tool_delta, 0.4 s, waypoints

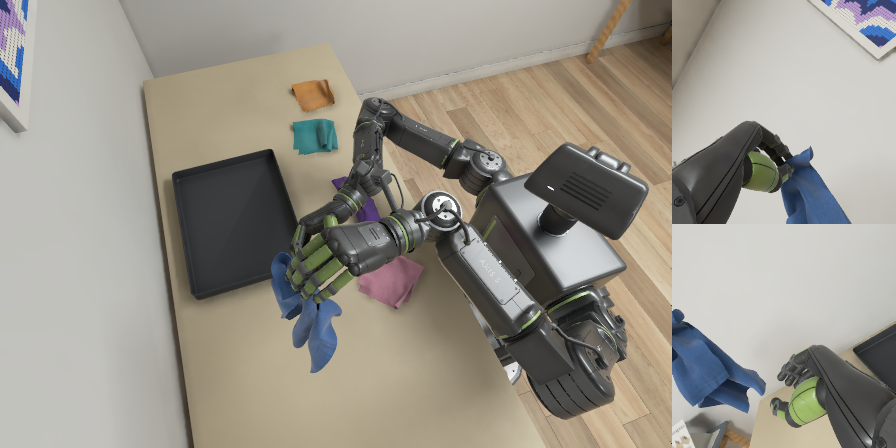R -38 732 359, -3 20 -98, -100 2 3, 26, tips 15 27 124, 21 68 125, 4 68 125, -12 69 122, -28 71 110. L -48 533 237, -74 53 -41, 46 85 26, 0, tips 17 -43 123, 22 -58 126, 4 -56 125, -13 -51 122, -28 -53 109. Base. Camera 1835, 0 85 52, 100 0 0

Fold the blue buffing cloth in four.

R521510502528501494501t500499500i500500501m500500500r500499500l500500500 L500500500t500487495i499513495m501505498r500500500l500500500 B500500500
